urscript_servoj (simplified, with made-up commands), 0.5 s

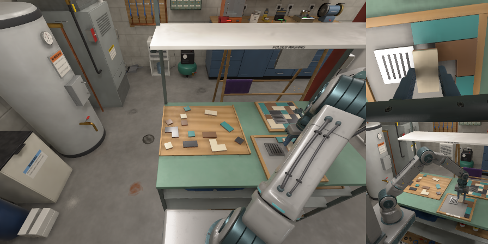R joints 42 45 0 88 0 47 -43, 487 -387 65, 0 0 -100, 1 -100 0, 38. Torso joints 545. Base. Camera 4 151 717, 69 1 -72, 2 -100 0
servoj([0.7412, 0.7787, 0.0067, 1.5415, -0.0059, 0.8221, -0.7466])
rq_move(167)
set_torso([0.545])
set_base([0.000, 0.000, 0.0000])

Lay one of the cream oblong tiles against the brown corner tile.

servoj([0.8378, 0.7941, 0.0113, 1.5406, -0.0094, 0.8084, -0.8504])
rq_move(255)
set_base([0.000, 0.000, -0.0002])
